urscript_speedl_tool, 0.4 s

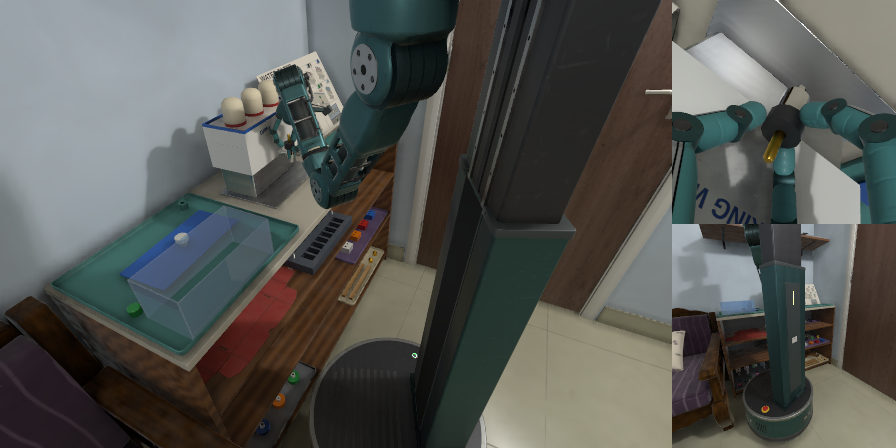R -144 435 969, -24 94 25, -31 17 -94, 31, tips 0 -24 152, 20 11 152, -21 12 153. Base. Camera 1362, -1 61 79, 100 2 0

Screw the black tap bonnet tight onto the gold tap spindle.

speedl(in_tool([-0.001, 0.000, -0.001, -0.28, -0.16, -0.88]), a=5)
rq_move(198)
set_thumb([0.000, 0.001, -0.003])
set_index([0.004, 0.000, -0.002])
set_middle([0.000, 0.000, 0.000])
set_base([0.000, 0.000, 0.000])
